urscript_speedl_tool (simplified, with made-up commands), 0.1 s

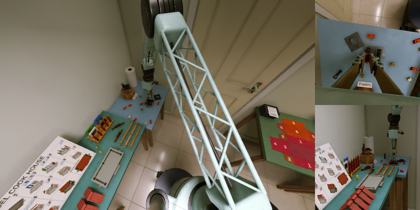R -74 868 708, 1 100 0, -35 0 -94, 16. Camera 944, 0 82 57, 100 0 0

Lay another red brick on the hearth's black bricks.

speedl(in_tool([0.004, -0.002, 0.055, -0.02, -0.04, -0.05]), a=5)
rq_move(241)
